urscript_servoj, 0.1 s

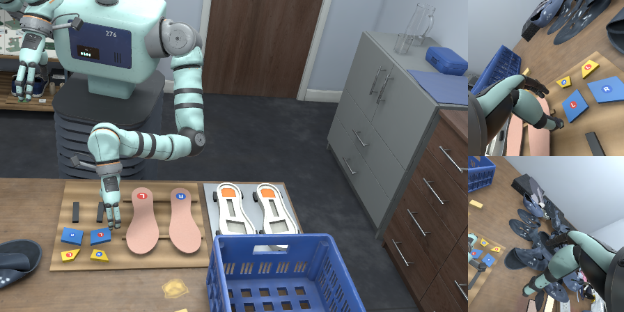R joints 136 47 -98 101 -111 84 -122, 496 -16 411, 0 0 -100, 100 0 0, 81, tips 13 -10 103, 18 89 104, 3 90 105. L joints 40 23 -33 102 48 -129 116, 526 161 78, -1 1 -100, -85 -52 0, 55, tips 12 -5 105, 18 -73 106, 4 -73 105. Torso joints 240. Base. Camera 1394 431 961, -81 2 -58, -9 98 16
servoj([2.3760, 0.8246, -1.7098, 1.7596, -1.9416, 1.4664, -2.1290]) # right
rq_move(0) # right
set_thumb([0.013, -0.010, 0.103]) # right
set_index([0.018, 0.089, 0.104]) # right
set_middle([0.003, 0.090, 0.105]) # right
servoj([0.6898, 0.4027, -0.5686, 1.7740, 0.8359, -2.2489, 2.0212]) # left
rq_move(80) # left
set_thumb([0.012, -0.005, 0.105]) # left
set_index([0.018, -0.073, 0.106]) # left
set_middle([0.004, -0.073, 0.105]) # left
set_torso([0.240])
set_base([0.000, 0.000, 0.0000])

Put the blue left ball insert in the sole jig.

servoj([2.3759, 0.8238, -1.7094, 1.7600, -1.9416, 1.4664, -2.1278]) # right
servoj([0.7301, 0.3756, -0.6347, 1.6812, 0.7857, -2.1738, 2.0507]) # left
rq_move(81) # left
